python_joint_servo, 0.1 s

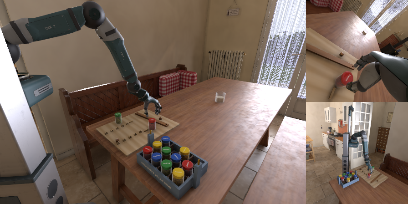R joints 64 65 95 -17 0, 335 -527 861, 0 0 -100, 44 -90 0, 51, tips 15 14 125, 24 80 126, 6 80 125. Torso joints 793. Base. Camera -525 -482 1303, 92 -6 -39, -7 -100 -2
arm.servo_j([1.115, 1.128, 1.660, -0.293, 0.000])
arm.gripper.move(0.051)
arm.move_thumb(0.015, 0.014, 0.125)
arm.move_index(0.024, 0.080, 0.126)
arm.move_middle(0.006, 0.080, 0.125)
torso.move(0.793)
base.move(0.000, 0.000, 0.000)

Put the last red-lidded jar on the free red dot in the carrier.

arm.servo_j([1.113, 1.166, 1.636, -0.309, 0.001])
arm.gripper.move(0.052)
